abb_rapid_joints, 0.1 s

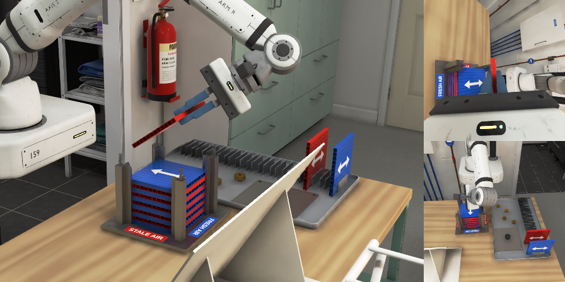R joints -7 47 75 -28 109 83, 562 -41 249, -67 -52 -53, -61 -3 79, 8. Torso joints 599. Base. Camera 1181 -1059 643, -45 82 -35, 87 49 3
MoveAbsJ [-6.7,47.5,74.6,-28.0,109.3,82.6], vmax, fine, tool0;
g_MoveTo 8.3;
Set_torso [599.2];
Set_base [0.0,0.0,0.0];

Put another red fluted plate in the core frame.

MoveAbsJ [-6.7,47.6,75.9,-27.7,108.1,83.7], vmax, fine, tool0;
g_MoveTo 5.6;
